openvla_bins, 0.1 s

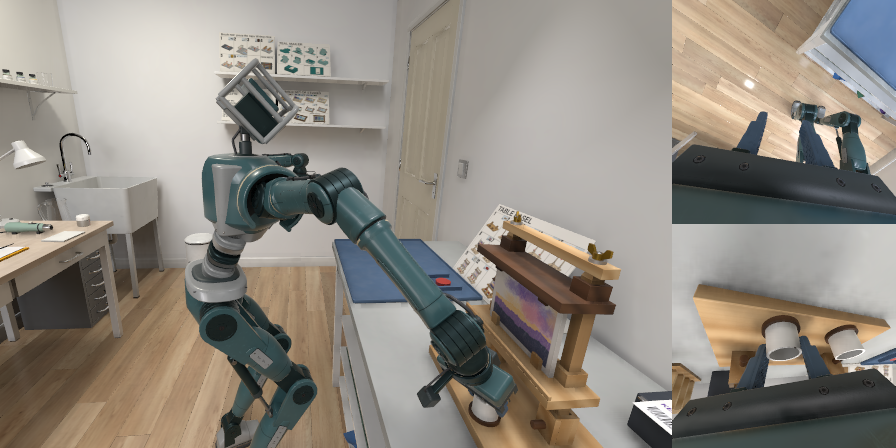R 270 311 596, 45 71 54, -56 -25 79, 43. L -164 -77 1514, -4 96 27, 44 26 -86, 46. Base. Camera 514, 3 -96 -28

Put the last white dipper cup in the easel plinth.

128 128 128 128 128 128 139 128 128 128 128 128 128 106 128 128 128
